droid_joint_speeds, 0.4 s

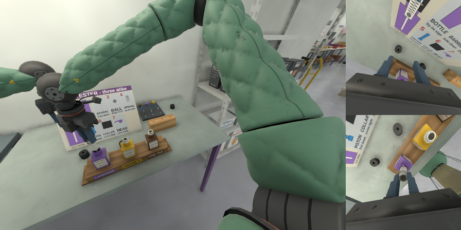R joints 127 14 -115 116 -62 63 128, 568 118 201, 0 0 -100, -64 -77 0, 21. L joints 105 49 -97 111 -79 91 82, 719 205 212, 0 0 -100, 34 -94 0, 54. Torso joints 624. Base. Camera 142 -35 541, 73 -36 -58, -44 -90 1

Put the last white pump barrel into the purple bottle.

[-0.07, -0.04, -0.07, 0.03, -0.10, -0.09, 0.06, 0.84, 0.00, 0.00, 0.00, 0.00, 0.00, 0.00, 0.00, 0.51, 0.000, 0.000, 0.000, 0.000]
